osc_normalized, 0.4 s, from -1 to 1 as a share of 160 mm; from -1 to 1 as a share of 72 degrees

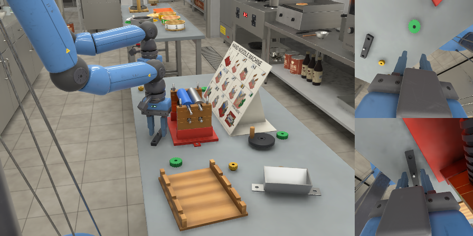R 449 -21 26, 0 0 -100, 80 -60 0, 35. L 517 234 103, 0 0 -100, -93 -38 0, 36. Base. Camera 103 -1089 600, 33 84 -42, 92 -38 -4

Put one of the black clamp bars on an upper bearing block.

[0.002, 0.001, -0.002, 0.000, 0.000, 0.000, 1.00, 0.000, 0.000, 0.000, 0.000, 0.000, 0.000, 0.23, 0.000, 0.000, 0.000]
